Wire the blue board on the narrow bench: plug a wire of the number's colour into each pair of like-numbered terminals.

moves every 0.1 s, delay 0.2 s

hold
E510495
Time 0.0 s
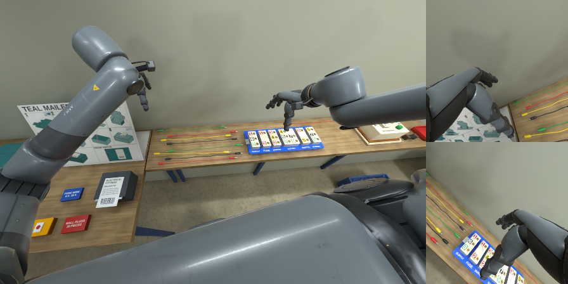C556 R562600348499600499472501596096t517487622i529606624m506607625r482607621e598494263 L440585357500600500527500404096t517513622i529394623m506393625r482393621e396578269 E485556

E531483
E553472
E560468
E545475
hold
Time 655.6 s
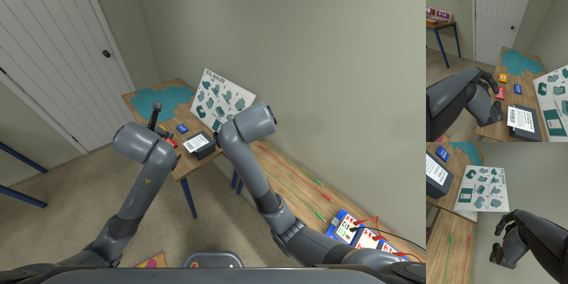C548 R542590345550585518486487598007t517530608i525563609m506544575r487540566e558619270 L458592344541569560589484458006t517470608i525437609m506456575r487460567e428621254 E500548

B500500417
B500500418
B500500421
B500500425
B500500429
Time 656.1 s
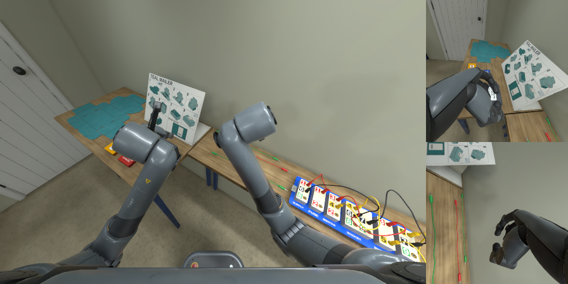C548 R542590345550585518486487598007t517530608i525563609m506544575r487540566e558619270 L458592344541569560589484458006t517470608i525437609m506456575r487460567e428621254 E500548

B500500433
R499500500 B500500438
B500500443
L499500500 B500500449
R499499500 B500500455
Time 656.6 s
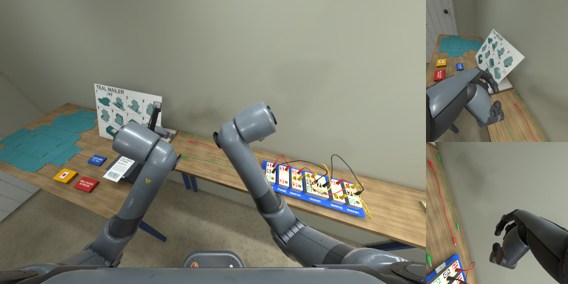C548 R541590345550585518486487598007t517530608i525563609m506544575r487540566e558619270 L458592344541569560589484458006t517470608i525437609m506456575r487460567e427621254 E500548

B500500461
L499499499 B500500467
B500500474
B500500481
R499500500 L499500500 B500500488
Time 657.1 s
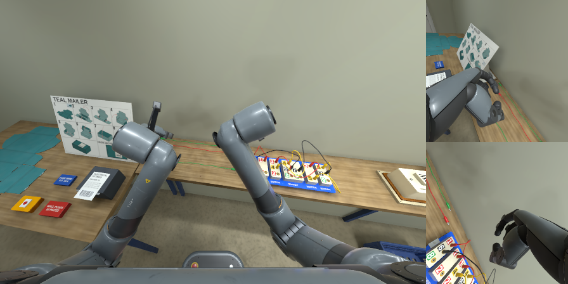C548 R541590345550585518486487598007t517530608i525563609m506544575r487540566e557619271 L457592344541569560589484458006t517470608i525437609m506456575r487460567e427621254 E500548

B500500494
hold
hold
R494502501500503500500t500498500i500502500 L499501502t500502500i500498500
R486507502500507500500t500497500i500503500 L499503504
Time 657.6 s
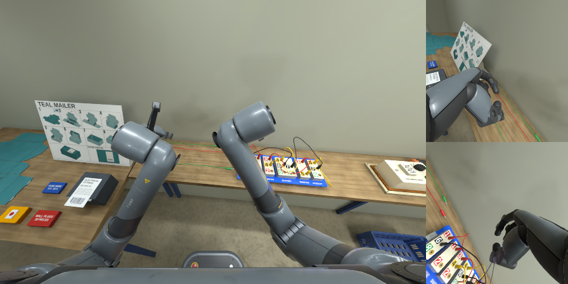C548 R541590345550585518486487598007t517530608i525563609m506544575r487540566e557619271 L457592344541569560589484458006t517470608i525437609m506456575r487460567e427621253 E500548

R476515503501512500500 L498504506
R470524503501515500500 L497505507
R470537503501514500500 L497506509
R476548503500511500500 L497508511
R485555502500506500500 L497508511
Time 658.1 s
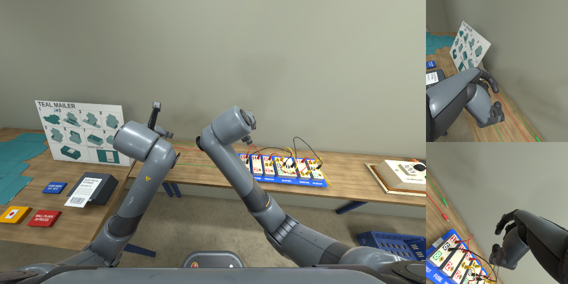C548 R532597346552585511501487599011t517527608i526566609m506544575r487540566e552618271 L456593346540569560589484458009t517472608i526436609m506456575r487460567e427621253 E500548

R492557501 L497507511
R496553500e511508481 L498506510
R497545499e510506486 L498505508
R497534500e506503490 L498504506
R498523500 L499503505
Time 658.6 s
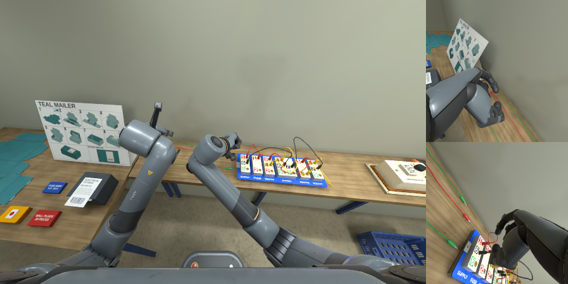C548 R524624347553584505512486598011t517527608i526566609m506544575r487540566e552622262 L455597352541569559589484458009t517472608i526436609m506456575r487460567e427621254 E500548

R499512500
L500501500
hold
hold
L499499500
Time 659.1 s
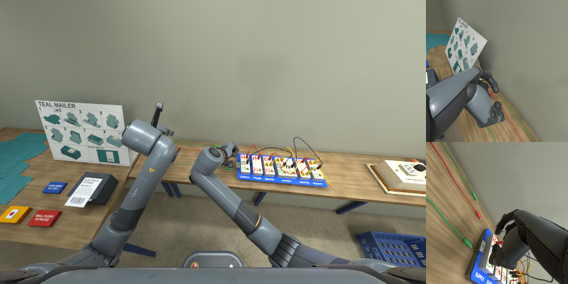C548 R523635347553585505512486598011t517527608i526566609m506544575r487540566e554623258 L454599354541569560589484458009t517472608i526436609m506456575r487460567e427621254 E500548

hold
R500499500 L500500500
hold
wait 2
R500504500500501497500t500501500i500499500
R499509500500503494500
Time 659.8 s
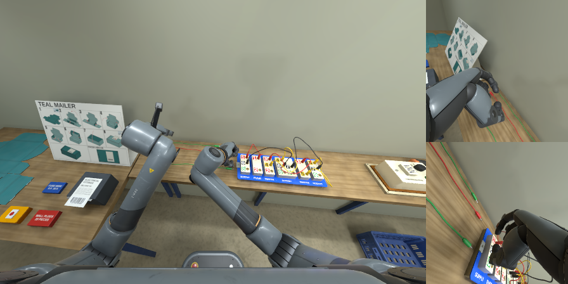C548 R523635347553585505512486598011t517527608i526566609m506544575r487540566e554623259 L454599354541569560589484458009t517472608i526436609m506456575r487460567e427621254 E500548

R499517500500505490500
R499524500500505487500
R499531500501505486500
R499534500501505488500
R499529500500503493500
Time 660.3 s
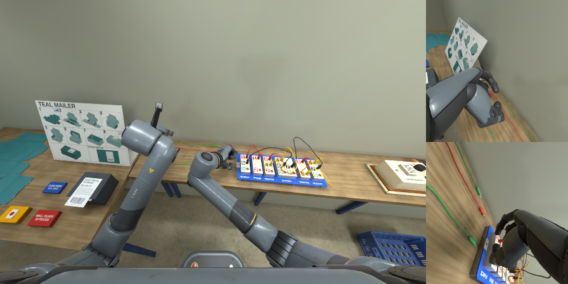C548 R523642347564577502516484598010t518528608i526565609m506544575r487540566e552623261 L454599354540569560589484458009t517472608i526436609m506456575r487460567e427621254 E500548

R500520500500501497500
R501510500
hold
hold
hold
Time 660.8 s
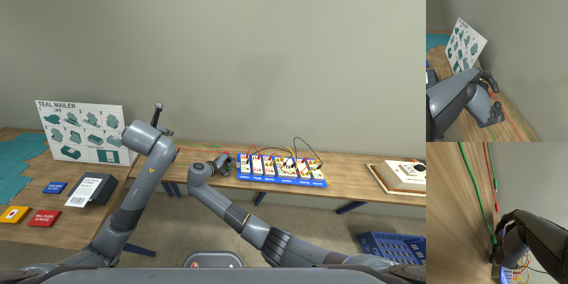C548 R523654347573568499518481596010t518528608i526565609m506544575r487540566e549622262 L454599354540569560589484458009t517472608i526436609m506456575r487460567e427621254 E500548

R499500500
R499501500
R500502500
R500503500
R500504500
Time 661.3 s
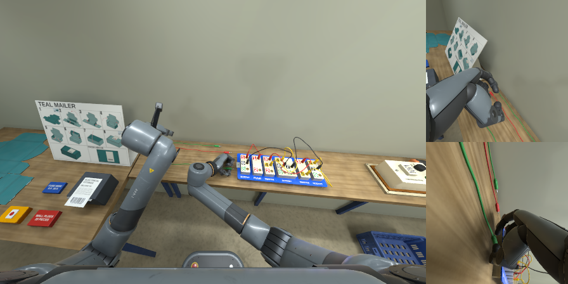C548 R523654347573568499518481596010t518528608i526565609m506544575r487540566e549622262 L454599354541569560589484458009t517472608i526436609m506456575r487460567e427621254 E500548

R500504500
R500504499t501502500i500497500
Rt501504500i500495500
hold
Ri499494499
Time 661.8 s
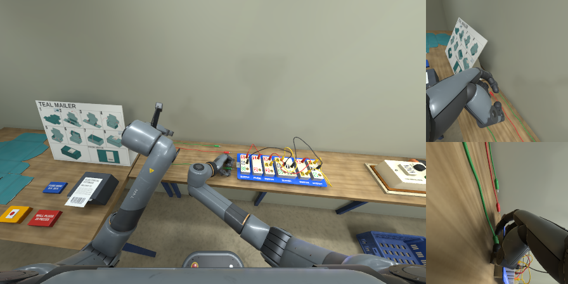C548 R523655347573568500518481596009t517529608i526565610m506544575r487540566e549622263 L454599354541569560589484458009t517472608i526436609m506456575r487460567e427621254 E500548

Rt500502500i500494499
R501503499
R501503499t500496500i500495500
Rt500496500i500495500
Ri500495500
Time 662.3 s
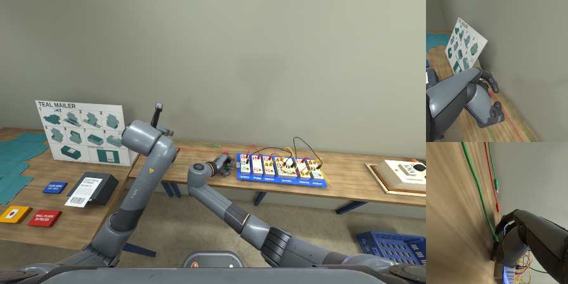C548 R523655347573568500518480596003t517533608i525560609m506544575r487540566e549622263 L454599354541569560589484458009t517472608i526436609m506456575r487460567e427621254 E500548

Ri500495500
Ri500495500
Ri500495500
R501504498i500495500
Rt500502499i500498499
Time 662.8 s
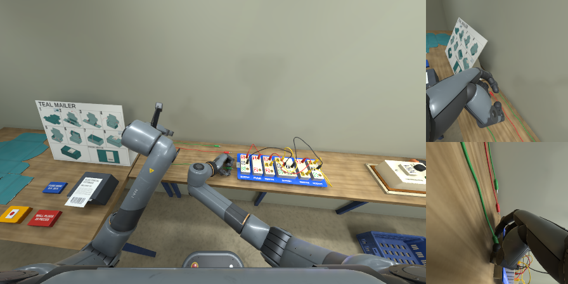C548 R523655347573568500518480596004t517529608i525555609m506544575r487540566e549622263 L454599354541569560589484458009t517472608i526436609m506456575r487460567e427621254 E500548

Rt501506498i500495497m500500498r500501498
Rt501510497i499492495m500500497r500500497
R501503499t501509497m500500497r500500497
Ri499492496m500500497r500500497
Rt501509497i499491496m500500497r500500497
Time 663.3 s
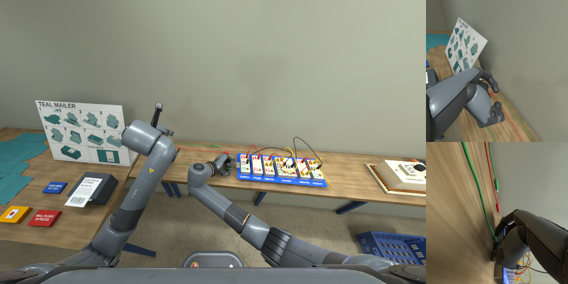C548 R523655347573568500518481596000t517532607i525553608m506544573r487540564e549622263 L454599354541569560589484458009t517472608i526436609m506456575r487460567e427621254 E500548

Rm500500497r500500497
R501503499m500500497r500500497
R501502499t502511495i499489493m500500497 L500500500500500501500t500501500i500499500
R501495499t504519490i499482487m500500497r500501498e505500504 L499503501499502504500
R501487499500501502500t505525485i498477481m500500497e509499507 L497506501497505507500
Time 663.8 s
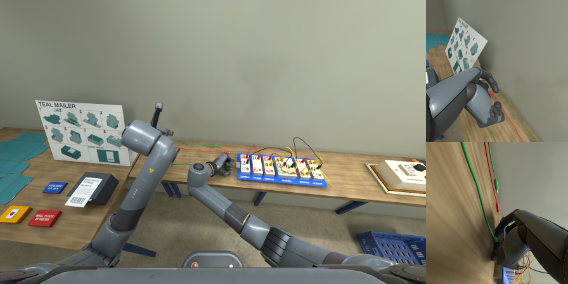C548 R523655347573568500518481596000t517532607i525553609m506544568r487540559e549622263 L454599354540569560589484458009t517472608i526435609m506456575r487460567e427621254 E500548

R499481500504504508500t505524486i498478482r500501499e506499503 L494509501495508511500
R496480501507506515500t505521489i498480485m500501497r500501498 L492512500494510514500
R494485500509507519500t505517492i499484489r500501498 L490514500493512517500
R494491500510508521500t504513494i499487491m500501498r500501498 L490516500493513518500e475489501
R495495500510509521500r500501499 L490516500493513518500
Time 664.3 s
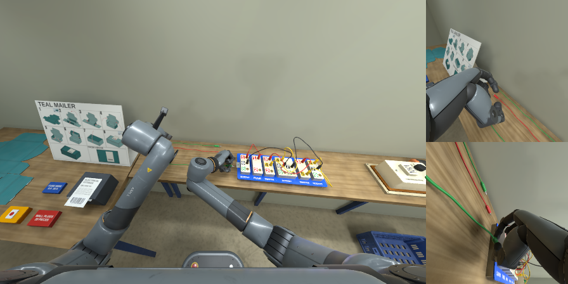C548 R522648347561579501527478594000t515533608i524553610m506544564r487542557e551622263 L451604354533581549585497448010t517473608i526435609m506456575r487460567e421619254 E500548

R495495500510509521500e503503491 L491516501493513518500
R495495500510508521500e508502494 L491516501493513518500
R495496500510508522500e506503490 L491516500493514519500
R495496500510508522500e504504487 L491516500493513518500
R495496499510508522500e510503491 L491516500492513518500
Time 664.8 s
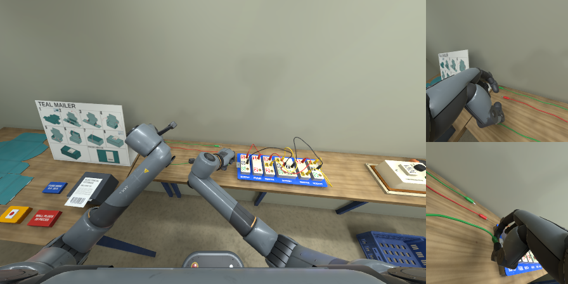C548 R518645347527596509550478584000t516532608i524553610m506545562r486543556e552623258 L445613354513594531568514428010t517473608i526435609m506456575r487460567e410613255 E500548

R495496499510509521500e518502495 L492516500492513518500
R495497500510509521500e522501497 L492517500493513518500
R495497500510508522500e523500496 L492518500493513518500
R495497499510508522500e524500495 L492517500493513518500
R495498499510508522500e524499495 L492517500493513518500
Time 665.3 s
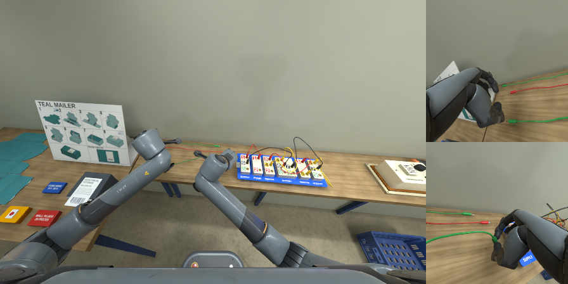C548 R513643347489596525570489571000t516532608i524553610m506545562r486543556e558625254 L440623353485597517541521412010t517473608i526435609m506456575r487460567e401606256 E500548

R494499499510508522500e517500490 L491517499493513518500
R494498499510508521500e508502484 L492516500493513517500
R494498499509508519500e502503481 L493516499493512516500
R495499499507506516500 L494513499495509513500
R497499499505504512500t505513493m500500501r500500501 L496509499497506509500
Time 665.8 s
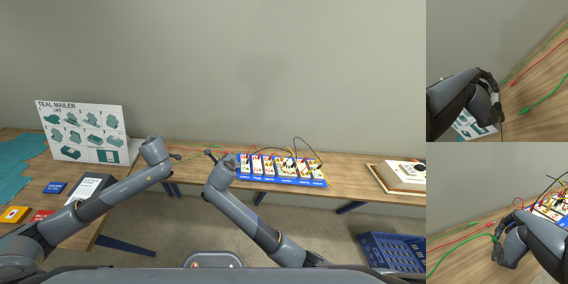C548 R509641348459579545580508559000t516532608i524553610m506545562r486543556e568625249 L434631353457590511512517402010t517473608i526435609m506456575r487460567e395600258 E500548

R499500500503502506500 L498505500498504505500
hold
L500500500
hold
hold
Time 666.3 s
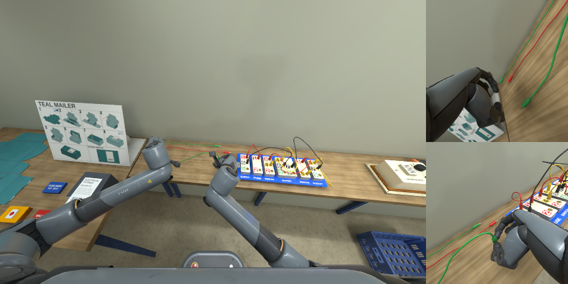C548 R508641348451570552582517555000t517532608i524553610m506545563r486543556e568625244 L432635353448585511501514401010t517473608i526435609m506456575r487460567e394598259 E500548

hold
hold
hold
hold
L500504500500498502500
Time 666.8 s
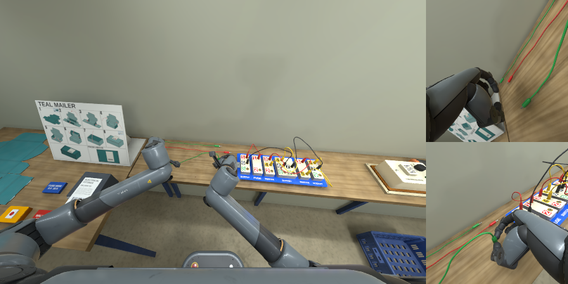C548 R508641348451570552582516555000t517532608i524553610m506545563r486543556e568625244 L432635352448585511501514401010t517473608i526435609m506456575r487460567e394598259 E500548

L500509499501496506500
L500517499502495510500
R501500500 L500524500502494513500
L500530499502493513500
L500533499502493512500
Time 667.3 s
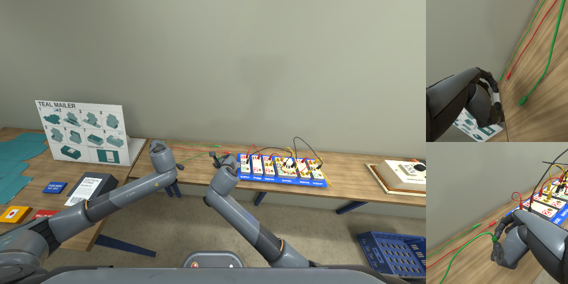C548 R508641348451570552582516555000t517532608i524553610m506545563r486543556e568625244 L432640352439579509506516401010t517473608i526435609m506456575r487460567e397600261 E500548

L499528499501496508500e513508506
R499500499 L499520499e506503503
L499511499
L500504499500500500500
L500500500
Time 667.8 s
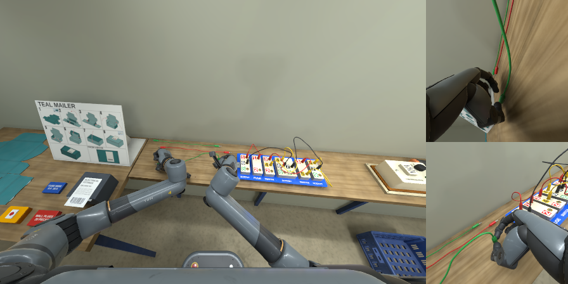C548 R508641348451570552582516555000t517532608i524553610m506545563r486543556e568625244 L431653352427569505511519402010t517473608i526435609m506456575r487460567e405606264 E500548

hold
hold
hold
L500501500
L500502500
L500504500
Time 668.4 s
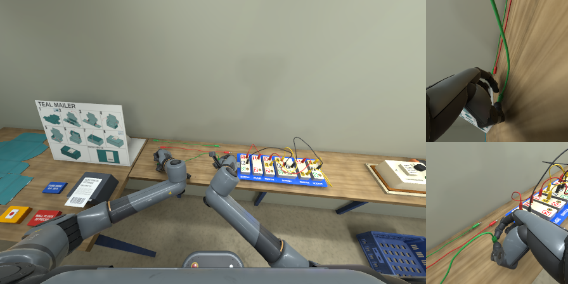C548 R508641348451570552582516555000t517532608i524553610m506545563r486543556e568625244 L431654352427569505511519402010t517473608i526435609m506456575r487460567e405606265 E500548

L500504500
L500504499
L500504499
L500505499t501495500i500504500
R501500501 L500505500500500500500
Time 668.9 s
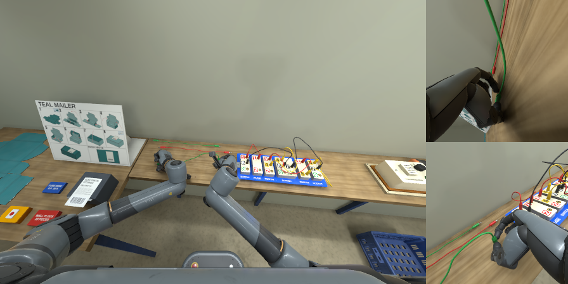C548 R508641348451570552582516555000t517532608i524553610m506545563r486543556e568625244 L431655352427569505511519402010t517472607i526434609m506456575r487460567e405606265 E500548

L500504500
R500500501 Li499505500
hold
Rt505514494i499486490 L500505498i500505500
Lt500498500i500505500
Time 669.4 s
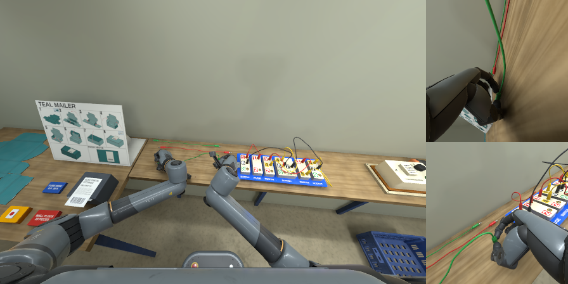C548 R508641348451570552582516555000t517532608i524553610m506545563r486543556e568625244 L431655352427568506511520403004t517467607i525437609m506456575r487460567e406607265 E500548

hold
L499504497t500497500i500505500
Lt500497500i500505500
R499500500 Li500505500
Lt500501500i500503500
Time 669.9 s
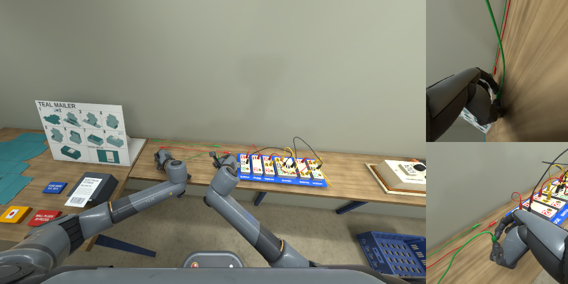C548 R508641348451570552582516555001t518532609i524552610m506545563r486543556e568625244 L432655352427569506511520403000t517465608i525441609m506456575r487460567e405607265 E500548

Lt501499498i500503498r500500499
Lt501495497i500506497m500500497r500500497
Lt501492496i499508496
L499504499m500500497r500500497
Lm500500497r500500497
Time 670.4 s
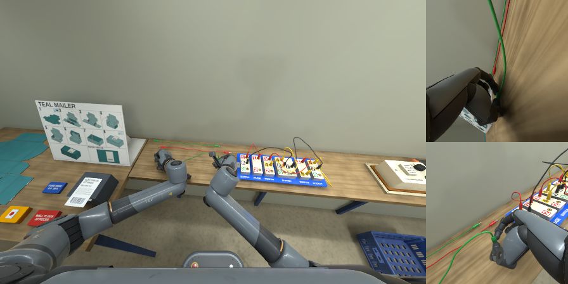C548 R508641348451570552582516555001t518532609i524552610m506545563r486543556e568625244 L431655352427569506511520403000t518464607i525442608m506456573r487459565e405607265 E500548

Lm500500497r500500497
Lt502492497m500500497r500500497
Lm500500497r500500497
hold
R500500501 L499500499t503486492i499514492m500500497r500499498
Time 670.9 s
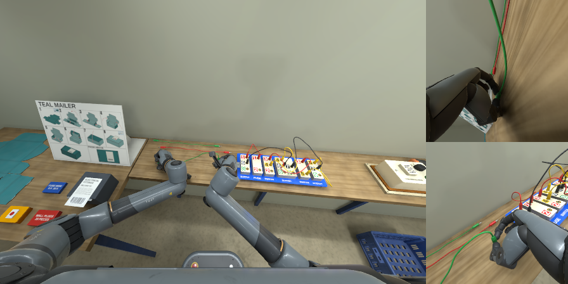C548 R508641348451570552582516555001t518532609i524552610m506545563r486543556e568625244 L431655352427569506511520403000t517464607i525442608m506456568r487459560e405607265 E500548

R500499501 L500493499t504478487i498521486
R497493503500498500500 L500483500501498498500t505476484i498523483m500499498r500499499
R494484505500496500500 L502476500503497494500t505479487i498521486m500499498r500499498
R492478508500494500500e500498515 L503474500505495490500t505483490i499517488m500500497r500499498
R490475510500492500500e505496523 L504475500507492485500t504487493i499513491m500500497r500499498
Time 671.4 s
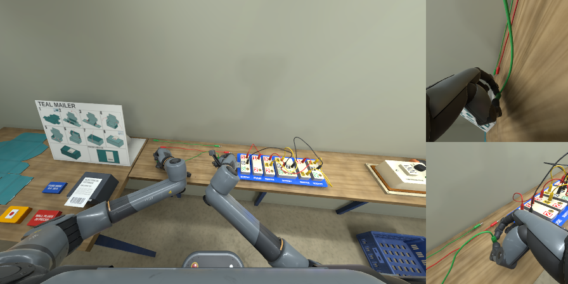C548 R507639348450570551581516557001t518532609i524552610m506545563r486543556e568625244 L432650352429570505513520403000t515463607i525443609m506455565r487458558e405606264 E500548

R490476510500492500500e505496523 L505475500508491482500t504488494i499512492m500500499r500499499
R491479508500493501500e500497518 L506475500509490481500
R492480507500494501500t502515493i499487491e501496517 L505475500510489480500
R493481507500494500500e503494519 L505474499510489479500
R493481507500494500500e502495518 L506475499510489479500
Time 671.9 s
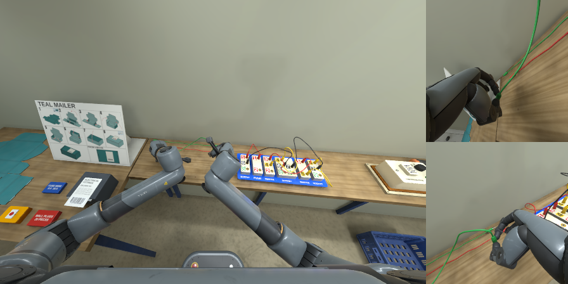C548 R502627353443570544572517567001t518532609i524552610m506545563r486543556e569624254 L435637352452588507535527410000t516464607i525443609m506455562r486457555e404607261 E500548

R493481507500494500500e498496516 L506475499510489479500
R492482507500495500500e496496515 L505475499510489480500
R492482507500495500500 L505476499509490480500
R493481507500494500500 L505476499510490479500
R493481507500494500500 L506477499510489479500
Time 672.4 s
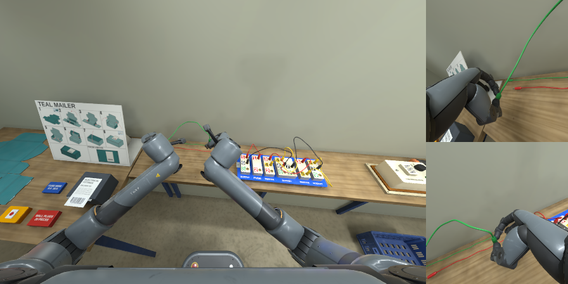C548 R497617356439570538565517574000t517532609i524552610m506545563r486543556e568621263 L439624352487597519562523425000t516464607i525443609m506455562r486457555e407611257 E500548

R492482507500494500500 L506477499510489480500e513509495
R493482507500495501500 L506477499510489480500e513508496
R493481507500495501500e500491518 L506477499510490479500
R492481507500494500500e503489521 L507477499510490479500
R493482507500494500500e501489519 L507478498509490480500
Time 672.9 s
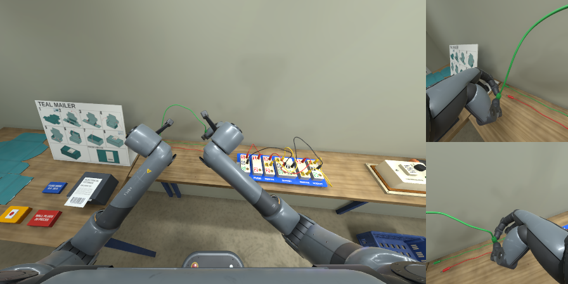C548 R493607360435569531557517580000t517532609i524552610m506545563r486543556e566619271 L443611352518591538582508443000t516464607i525443609m506455562r486457555e414616253 E500548

R494483507500495500500e501490517 L506480498508490482500
R495486506500496500500e503490515 L505483499508491484500
R496489504500497500500e502492511 L504487499506493488500
R497493502500498500500 L503492500504496492500
L502496500
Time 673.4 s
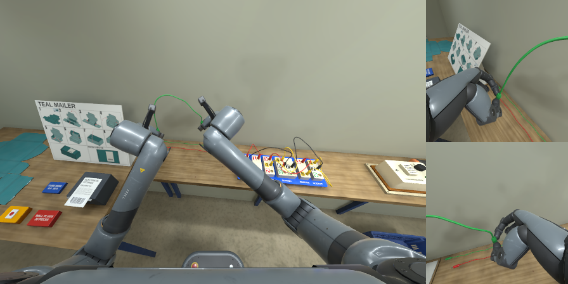C548 R489598363432569525549517585000t517532609i524552610m506545563r486543556e566613281 L447600352538573557589487457000t516464607i525443609m506455562r486457555e424621251 E500548

hold
hold
hold
Lt505488494m500500501r500500501
R500499500 B500500499
B500500494
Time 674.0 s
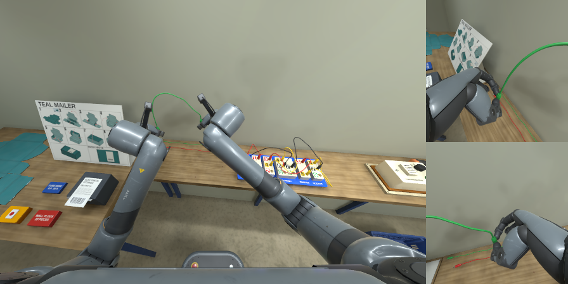C548 R489597363432569524548517586000t517532609i524552610m506545563r486543556e566612282 L447598352540570559590484459000t516464607i525443609m506455562r486457555e427622251 E500548

B500500486
B500500475
R502500500 B500500464
L502500500 B500500454
R502500500 B500500447
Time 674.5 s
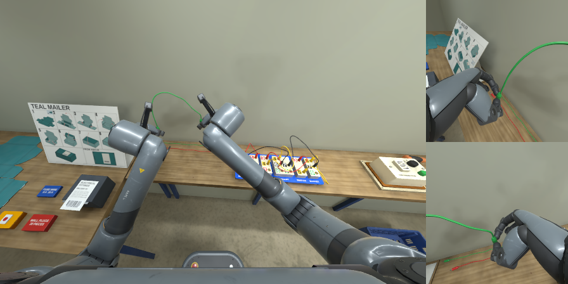C548 R489597363432570524548517586000t517532609i524552610m506545563r486543556e567612282 L447598352540570559590484459000t518464608i525443609m506455563r486457556e427622251 E500548

B500500440
R501500500 L501499500 B500500434
B500500428
B500500423
L501500500 B500500419
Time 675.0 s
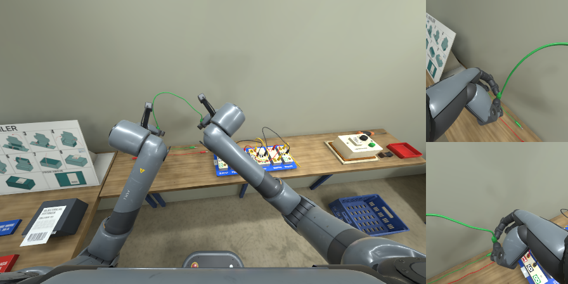C548 R489597363432569524548517586000t517532609i524552610m506545563r486543556e567612282 L448598352540570559590484459000t518464608i525443609m506455563r486457556e427622251 E500548

B500500417
B500500417
B500500419
B500500420
B500500424
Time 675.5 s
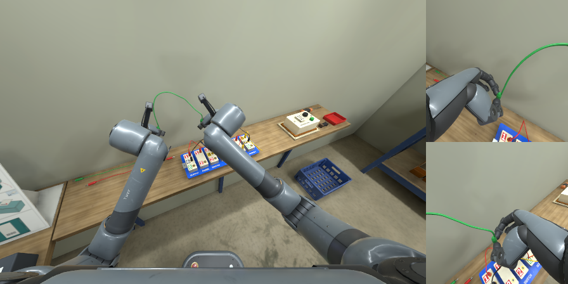C548 R489597363432569524548517586000t517532609i524552610m506545563r486543556e567612282 L448598353540570559590484459000t518464608i525443609m506455563r486457556e427622251 E500548

B500500428
B500500435
B500500441
B500500449
B500500458
